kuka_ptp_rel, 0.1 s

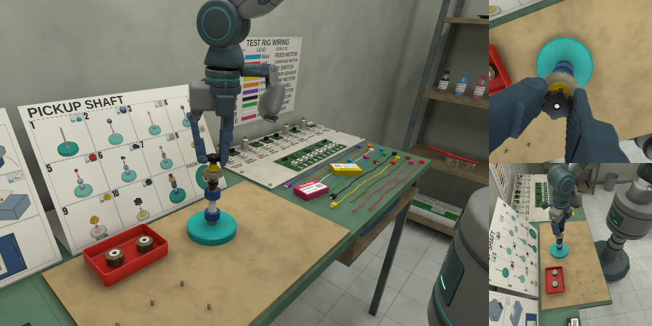R joints -12 38 93 0 49 -120, 613 125 984, 1 0 -100, -74 -67 0, 24. Torso joints 221. Base. Camera 283 630 1248, 43 -80 -41, -87 -50 6

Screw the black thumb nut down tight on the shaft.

PTP_REL {A1 -0.36, A2 -0.07, A3 0.14, A4 -0.25, A5 -0.18, A6 12.97}
GRIP(18.1)
